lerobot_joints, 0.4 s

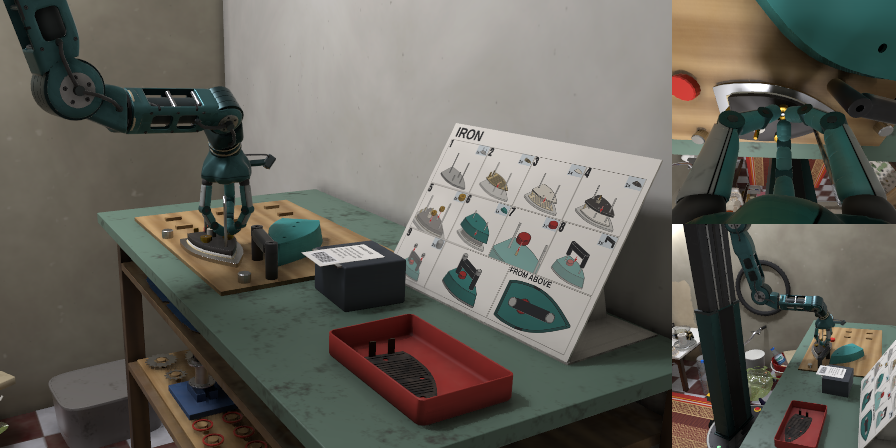R joints -22 8 79 35 -66 116, 410 192 57, 0 0 -100, -23 -97 0, 8, tips 0 -13 152, 9 5 150, -11 7 152. Torso joints 833. Base. Camera 238 -1181 440, 26 93 -26, 96 -27 1
{"j1.pos": -21.6, "j2.pos": 7.8, "j3.pos": 78.9, "j4.pos": 35.1, "j5.pos": -66.0, "j6.pos": 116.1, "grip.pos": 5, "thumb_x.pos": 0.0, "thumb_y.pos": -13.5, "thumb_z.pos": 152.0, "index_x.pos": 8.7, "index_y.pos": 5.0, "index_z.pos": 149.9, "middle_x.pos": -11.4, "middle_y.pos": 6.6, "middle_z.pos": 151.6, "t1.pos": 833.1, "forward.pos": 0.0, "left.pos": 0.0, "turn_left.pos": 0.0}

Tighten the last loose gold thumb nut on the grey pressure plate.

{"j1.pos": -28.4, "j2.pos": 2.9, "j3.pos": 85.3, "j4.pos": 9.9, "j5.pos": -49.5, "j6.pos": 164.2, "grip.pos": 10, "thumb_x.pos": 0.0, "thumb_y.pos": -14.1, "thumb_z.pos": 153.1, "index_x.pos": 16.6, "index_y.pos": 10.0, "index_z.pos": 155.0, "middle_x.pos": -12.9, "middle_y.pos": 7.9, "middle_z.pos": 153.7, "t1.pos": 832.3, "forward.pos": 0.0, "left.pos": 0.0, "turn_left.pos": 0.0}
